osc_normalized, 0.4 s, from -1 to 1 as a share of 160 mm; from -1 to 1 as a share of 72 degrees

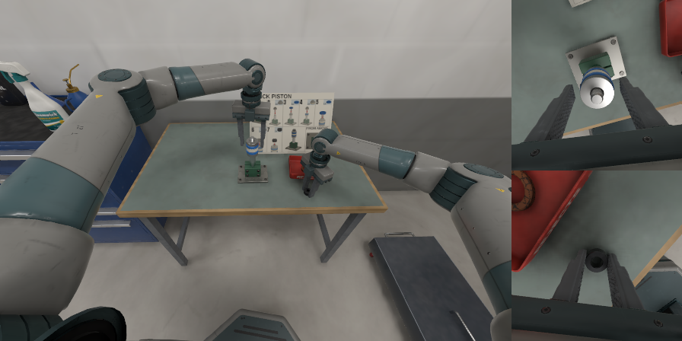R 649 -142 794, -1 1 -100, -83 -56 0, 33. L 724 111 967, 0 0 -100, -1 -100 0, 70. Base. Head 8 45. Camera 138 11 1412, 69 10 -71, 14 -99 0

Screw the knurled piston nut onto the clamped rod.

[0.007, 0.025, 0.210, -0.003, 0.002, 0.096, 0.68, -0.004, 0.017, 0.196, 0.000, 0.000, 0.000, -0.09, 0.000, 0.000, 0.000, 0.000, 0.000]
